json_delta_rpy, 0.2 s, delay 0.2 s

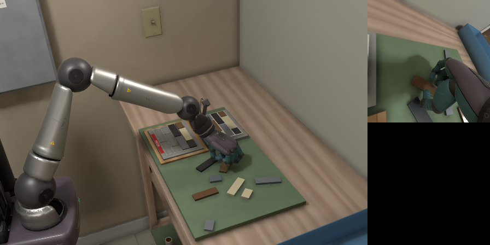R 650 57 29, 0 0 -100, 87 -50 0, 16, tips 17 25 107, 17 68 108, 7 44 74, -10 40 66, -21 39 60. Base. Camera 344 -1052 969, 13 82 -56, 98 -20 -7

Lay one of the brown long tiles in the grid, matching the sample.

{"arm": {"position": {"x": 0.0, "y": 0.1, "z": -0.9}}}
